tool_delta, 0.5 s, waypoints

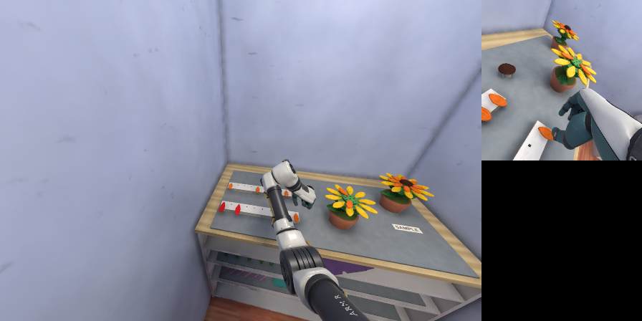R 277 555 517, 2 100 10, 99 -1 -13, 15, tips 15 26 124, 16 67 125, 7 44 74, -10 41 66, -21 39 59. Base. Head -10 31. Camera 678, 0 53 85, 100 0 0

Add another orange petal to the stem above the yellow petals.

R481492564500501508499t500500500i500500500m500500500r500500499l500500500 B500500500 E500500
